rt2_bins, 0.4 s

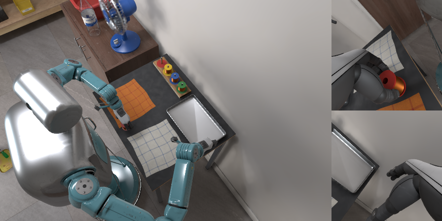R 542 -256 211, 0 0 -100, 99 10 0, 96, tips 15 -12 123, 21 106 124, 4 106 125. L 289 97 60, 0 0 -100, -28 96 0, 35, tips 15 -20 124, 21 -70 125, 4 -70 125. Base. Camera 260 -483 1250, 20 41 -89, 89 -46 -2

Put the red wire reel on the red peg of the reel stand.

0 128 128 128 128 128 128 0 128 128 128 128 128 128 128 128 128 179 170 149 128 128 162 204 129 121 125 128 133 126 128 130 127 128 128 128
